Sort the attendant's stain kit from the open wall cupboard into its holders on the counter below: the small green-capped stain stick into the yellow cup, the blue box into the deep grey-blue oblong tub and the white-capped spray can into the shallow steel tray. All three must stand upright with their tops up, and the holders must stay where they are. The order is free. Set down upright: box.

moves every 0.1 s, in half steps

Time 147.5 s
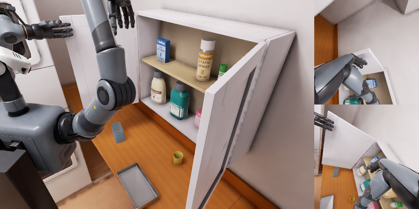C534 R464537433500600500515500599096t517487622i529606624m506607625r482607621e468567368 L390543484598484514508463407096t517513622i529394623m506393625r482393621e295608479

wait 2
Rr501490501
Rr504458495
Rr505436468
Rr504447448
Rr501475453
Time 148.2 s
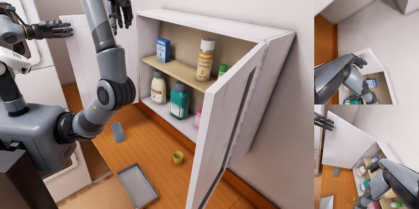C534 R464537433500600500515500599096t517487622i529606624m506607625r487544593e468567368 L390543484598484514508463407096t517513622i529394623m506393625r482393621e295608479

Rr500496475
Rr500500492
Rr500500497
R504506511502498494500
R511518524503492487500
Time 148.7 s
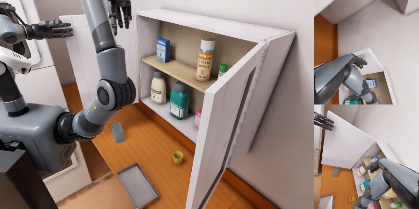C534 R465537434502600500514499599096t517487622i529606624m506607625r487540567e468567368 L390542484598484514508463407096t517513622i529394624m506393625r482393621e295608479

R518530541506488479500
R524538553509486474500
R527542558510484472500
R527542558511482470500
R526542557510484469500
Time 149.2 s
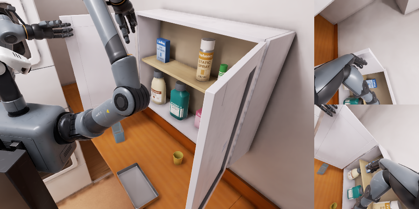C534 R472547448525596510499490599096t517487622i529606623m506607625r487540567e479576372 L390543484598484514508463407096t517513622i529394623m506393625r482393621e295608479

R526542557510484469500
R524542559510482469500
R525540562510482469500
R525540564510482469500
R525538564508482471500
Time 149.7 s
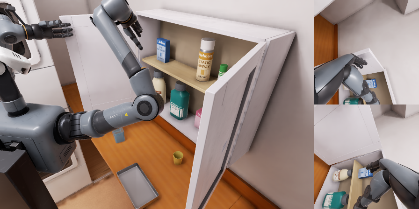C534 R479558465549584525478484596096t517487622i529606623m506607625r487540567e492592386 L390543484598484514508463407096t517513622i529394624m506393625r482393621e295608479

R524534566508482471500
R522532567508482471500
R522530567508482471500
R521526569508480471500
R521524572508480471500
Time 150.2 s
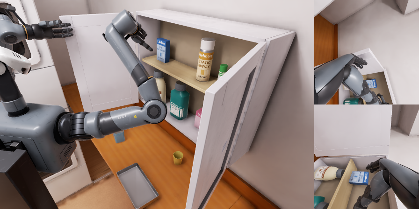C534 R486566485563566541457486589096t517487622i529606623m506607625r487540567e496605397 L390543484598484514508463407096t517513622i529394623m506393625r482393621e295608479

R520524576508480471500
R521522579510480469500
R521520579508480471500
R520518576507480472500
R520516573507480472500
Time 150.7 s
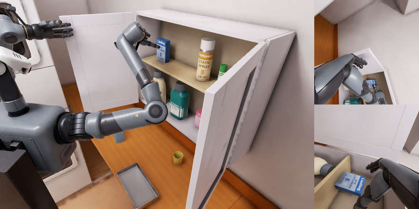C534 R492571506569544557439494579096t517487622i529606623m506607625r487540567e497610400 L390543484598484514508463407096t517513622i529394623m506393625r482393621e295608479

R517514561508484478500
R513510544505488484500
R507506526503492490500
hold
hold
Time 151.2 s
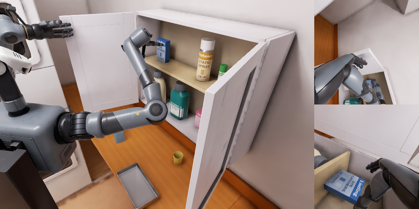C534 R494573517569532565431500572096t517487622i529606623m506607625r487540567e497612404 L390543484598484514508463407096t517513622i529394623m506393625r482393621e295608479

hold
hold
R513504519500506500500
R526510537502512501500
R534512546502516501500
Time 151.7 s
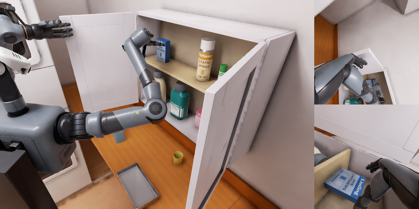C534 R497574520571532563434500575096t517487622i529606623m506607625r487540567e496612407 L390542484598484514508463407096t517513622i529394623m506393625r482393621e295608479

R538512549500516500500
R535508539
R532506527500504500500
R527504517
R523502513
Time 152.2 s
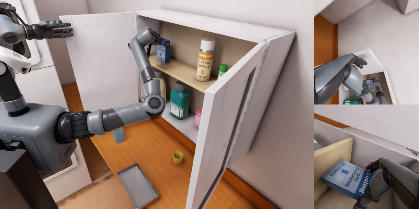C534 R506576530576533556440500580096t517487622i529606623m506607625r487540567e494613416 L390543484598484514508463407096t517513622i529394624m506393625r482393621e295608479

R514502509
hold
hold
Rt500503501i500498501m500497500
R500498497t500508502i499492501m500492500
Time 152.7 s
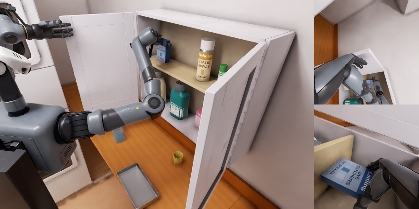C534 R508577532576532557440500580096t517487622i529606624m506607625r487540567e494613417 L390543484598484514508463407096t517513622i529394623m506393625r482393621e295608479

Rt500512502i499489501m500488500
Rt500510501i499491501m500488500
Rt500501500i500500501m500501500
Rt500506501i500498501m500500501r500500499
Rt500514502i500494501m500497500r500500497
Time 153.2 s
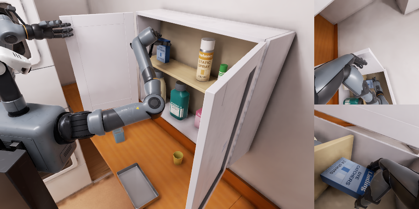C534 R508577531576532557440500580088t517495623i528600625m506598625r487540567e494613416 L390543484598484514508463407096t517513622i529394623m506393625r482393621e295608479

Rt500519503i499489501m500492500
R500500500r500500497
Rt501517501i499489501m500490500r500500497
Rr500500497
Rr500500497
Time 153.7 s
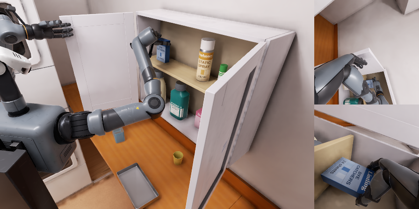C534 R508577531576532557440500580079t517500624i528596625m506596625r487540562e494613416 L390543484598484514508463407096t517513622i529394623m506393625r482393621e295608479

Rr500500497
R497498497
R485490487r500501497
R469482477
R448484463
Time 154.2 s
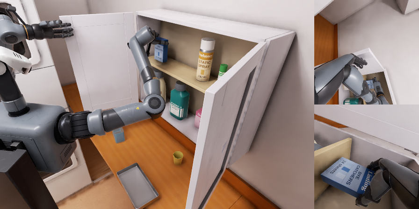C534 R504575528576532557440500580079t517500624i528596625m506596625r487541558e494612415 L390543484598484514508463407096t517513622i529394623m506393625r482393621e295608479

R428490449r500501499
R419496444
R419502444500502500500
R425522449
R436546458497504500500
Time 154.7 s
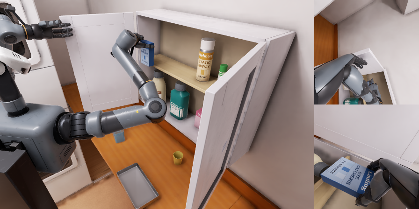C534 R483577514577532556441500581079t517500624i528596625m506596625r487542557e496611406 L390542484598484514507463407096t517513622i529394623m506393625r482393621e295608479

R458576473
R475598487499504502500
R484608495
R487608497
R487608500
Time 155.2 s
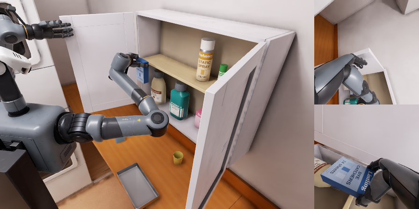C534 R477604510577532554443500582079t517500624i528596625m506596625r487542557e498622399 L390543484598484514508463407096t517513622i529394623m506393625r482393621e295608479

R486608499
R486606499
R486606499498502499500
R484608500
R487608500
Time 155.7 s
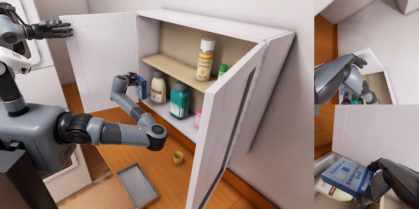C534 R473632510578532553443500582079t517500624i528596625m506596625r487542557e496637394 L390543484598484514508463407096t517513622i529394623m506393625r482393621e295608479

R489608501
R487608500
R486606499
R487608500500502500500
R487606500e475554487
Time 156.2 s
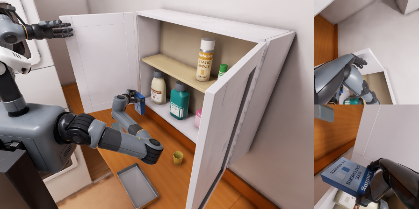C534 R469662510578532553444500583079t517500624i528596625m506596625r487542557e491653390 L390543484598484514508463407096t517513622i529394623m506393625r482393621e295608479

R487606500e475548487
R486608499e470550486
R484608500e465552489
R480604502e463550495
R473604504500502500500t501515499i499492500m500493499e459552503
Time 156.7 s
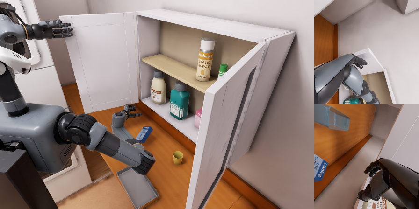C534 R464691510579532553444500583056t518514625i527587626m506588625r487542557e482667387 L390543484598484514508463407096t517513622i529394623m506393625r482393621e295608479

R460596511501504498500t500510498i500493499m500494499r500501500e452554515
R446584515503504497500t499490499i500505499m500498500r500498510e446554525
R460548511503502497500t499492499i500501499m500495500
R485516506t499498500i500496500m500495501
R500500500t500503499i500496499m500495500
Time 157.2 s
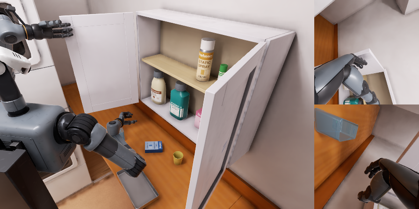C534 R455705513581530551447500585052t517513624i527583625m506580625r487540566e472677391 L389543484598484514508463407096t517513622i529394623m506393625r482393621e295608479

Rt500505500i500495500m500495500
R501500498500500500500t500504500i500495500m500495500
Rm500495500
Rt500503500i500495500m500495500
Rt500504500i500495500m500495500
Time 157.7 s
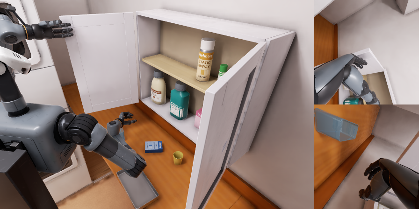C534 R455705513581530551446500584040t517519624i526577625m506573625r487540567e472677391 L390543484598484514508463407096t517513622i529394623m506393625r482393621e295608479

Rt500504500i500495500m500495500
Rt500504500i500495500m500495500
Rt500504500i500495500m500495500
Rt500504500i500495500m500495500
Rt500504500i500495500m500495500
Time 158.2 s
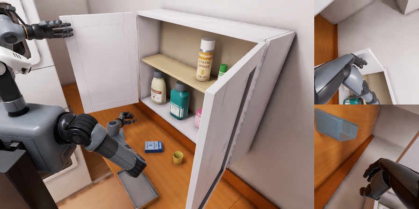C534 R456705512581530551446500584026t517524624i526569625m506565625r487540567e472677391 L390543484598484514508463407096t517513622i529394623m506393625r482393621e295608479

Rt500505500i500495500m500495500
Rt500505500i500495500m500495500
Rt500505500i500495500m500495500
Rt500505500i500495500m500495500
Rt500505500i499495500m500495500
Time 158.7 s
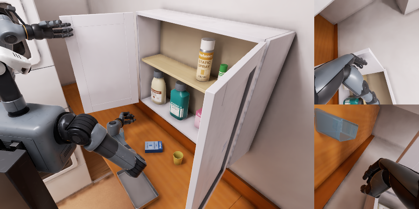C534 R456705513581530551446500584012t517531624i525561625m506558625r487540567e472677391 L390543484598484514508463407096t517513622i529394623m506393625r482393621e295608479

Rt500505500i499495500m500495500
Rt500505500i499494500m500495500
Rt500505500i499494500m500495500
Rt500501500i500498500m500502500
R508504496498502506500t500494500i501508500m500511500
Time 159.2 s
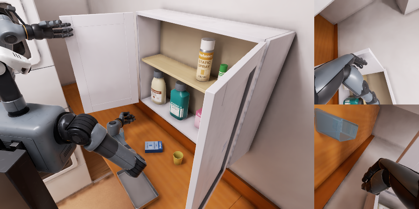C534 R456705512581530551447500585001t517537624i524555625m506554625r487540567e472677391 L390543484598484514508463407096t517513622i529394623m506393625r482393621e295608479

R518510491493506515500t500487500i501515501m500517500
R527514486488510521500t500483500i501515500m500519500
R532518483486514527500t500481500i502519500m500519500
R535522479483514530500t500481500i502519499m500518500
R538524479483514530500t500481500i502520500m500518500
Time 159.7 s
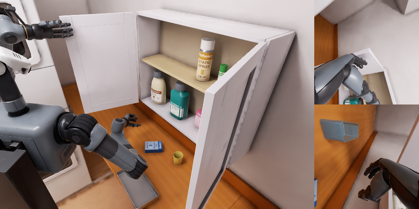C534 R464711508575554537456500590053t517512624i527582625m506582625r487540567e474676388 L390543484598484514508463407096t517513622i529394623m506393625r482393621e295608479

R539522480483514530500t500481500i502518500m500518500
R539522480485514531500t500483500i502518500m500518500
R539524480485514531500t500484498i501513499m500517500
R539526480485514531500i501508499
R542526480486516533500i500504498
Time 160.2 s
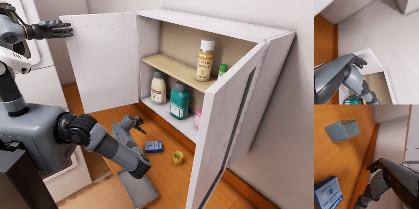C534 R474719502560578518468502595096t517489622i529604624m506606625r487540567e478672386 L390543484598484514508463407096t517513622i529394623m506393625r482393621e295608479

R543528479488516534500
R547532477489514535500
R547536477491512534500t500499500
R550540477493514533500
R552542475495514535500
